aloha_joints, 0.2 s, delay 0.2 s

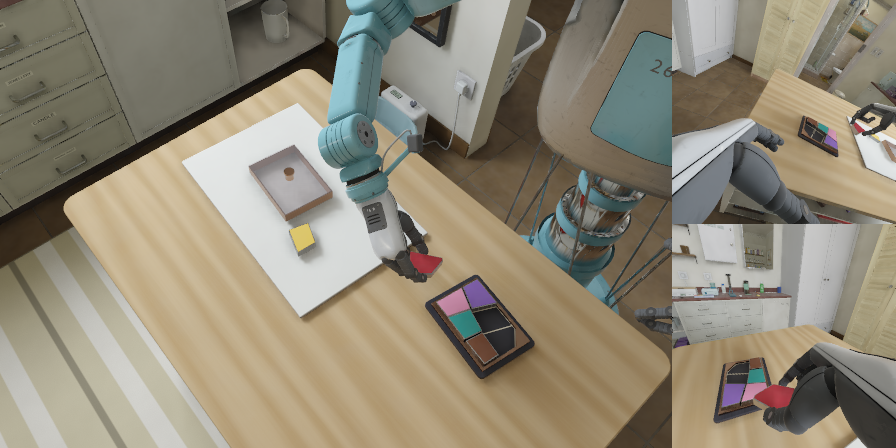R joints 14 56 -23 98 95 -49 -4, 425 -257 913, -20 57 -80, 94 34 0, 20, tips 15 21 124, 15 70 125, 7 44 65. L joints -1 45 -31 132 47 -46 73, 308 69 939, -21 -85 -49, -93 2 36, 96, tips 15 12 123, 21 -106 124, 4 -106 125. Torso joints 374. Base. Camera 879 -169 1667, -50 -26 -82, -46 89 0
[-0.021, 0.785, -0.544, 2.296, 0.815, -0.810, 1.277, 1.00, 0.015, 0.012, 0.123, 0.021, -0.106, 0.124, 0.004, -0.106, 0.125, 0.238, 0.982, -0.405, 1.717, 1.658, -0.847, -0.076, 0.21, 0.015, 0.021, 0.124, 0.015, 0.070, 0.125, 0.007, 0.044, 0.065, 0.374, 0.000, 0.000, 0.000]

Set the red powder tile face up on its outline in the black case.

[-0.021, 0.786, -0.544, 2.295, 0.817, -0.808, 1.276, 1.00, 0.015, 0.012, 0.123, 0.021, -0.106, 0.124, 0.004, -0.106, 0.125, 0.518, 0.749, -0.576, 1.527, 1.629, -1.099, -0.253, 0.06, 0.016, 0.027, 0.123, 0.016, 0.064, 0.124, 0.007, 0.044, 0.065, 0.374, 0.000, 0.000, 0.000]
